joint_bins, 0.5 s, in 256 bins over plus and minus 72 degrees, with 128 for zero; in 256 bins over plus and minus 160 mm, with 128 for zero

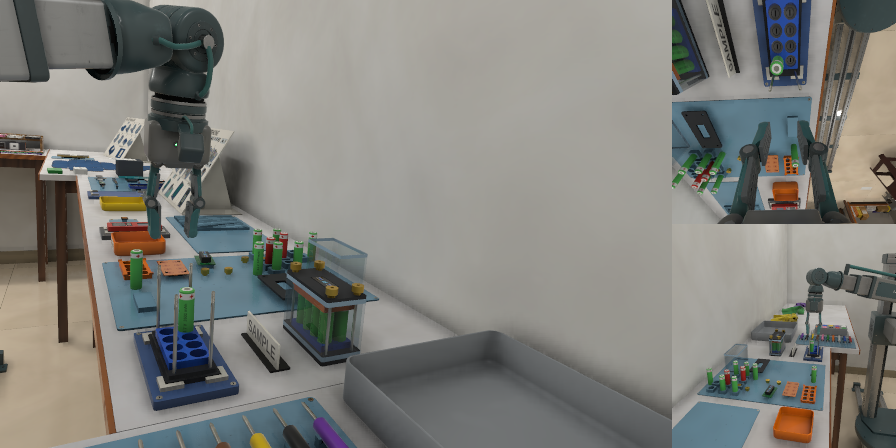R joints 66 100 48 48 7 -97 -64, 305 -499 951, 13 0 -99, 1 100 0, 32. Torso joints 586. Base. Camera -307 -379 1086, 84 -50 -19, -50 -86 9

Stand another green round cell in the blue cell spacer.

108 121 148 148 120 132 146 85 128 128 128 128
